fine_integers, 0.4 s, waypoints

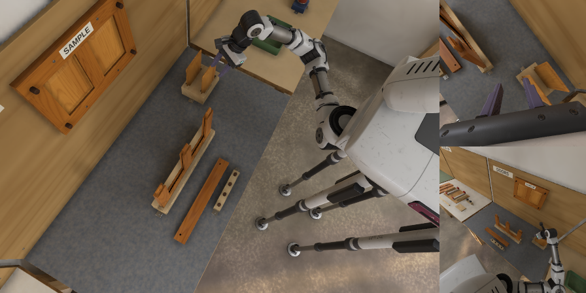R 738 68 305, 26 35 -90, 95 -25 17, 40. Base. Camera 386 633 1143, 16 -35 -92, -78 -61 9
73817,6797,30450,-23004,-18480,-6548,3964,0,0,0

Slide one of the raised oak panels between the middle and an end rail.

81375,-1626,22866,-19177,-21374,-3796,3964,-8,19,0
